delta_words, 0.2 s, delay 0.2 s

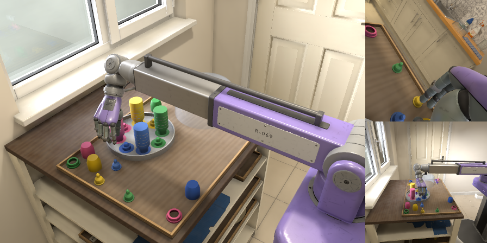R -240 717 866, -6 100 2, -22 1 -98, 24, tips 15 28 122, 21 67 123, 4 67 122, -13 68 120, -27 69 108. Base. Camera 856, -2 61 79, 100 3 0

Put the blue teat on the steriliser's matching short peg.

R left 10 down 62 near 10 tipnear 1 ccw 2 tipright 3 close 1t500500500i500500500m500499500r500500500l500500500 B500500500
